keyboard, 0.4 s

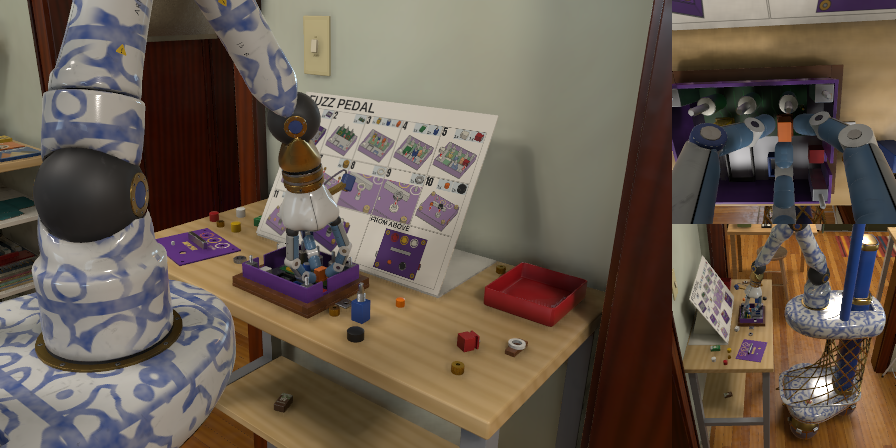R -27 397 897, 12 98 16, 29 12 -95, 20, tips 0 -18 146, 16 9 146, -15 9 146. Base. Camera 432, 0 34 94, 100 0 0

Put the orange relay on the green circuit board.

> a1 r22 s4 k1 e12 j4
